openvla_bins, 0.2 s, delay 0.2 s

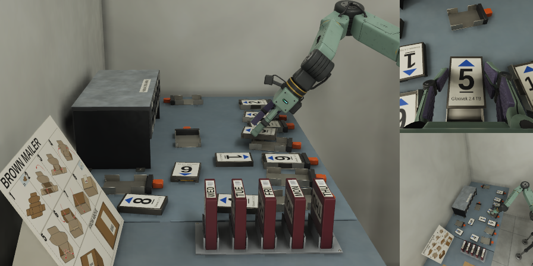R 169 -18 1591, -63 68 37, 20 -31 93, 69. Base. Camera 549, 0 -95 -32

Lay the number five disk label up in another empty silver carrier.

142 135 125 131 127 137 128 128 128 128
